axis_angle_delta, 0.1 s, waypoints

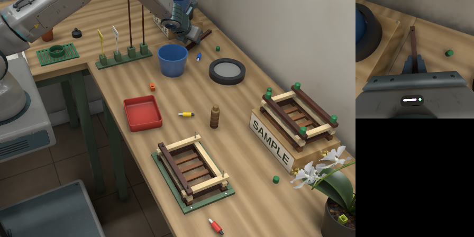R 787 181 16, 60 28 -75, 44 -90 1, 13. Base. Camera 129 -933 828, 34 64 -69, 89 -46 1

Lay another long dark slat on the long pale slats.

position: 0.0 0.0 1.1; rotation: -0.08 -0.08 -0.99 0.7; gripper: 0.1
base: -0.1 0.0 0.0
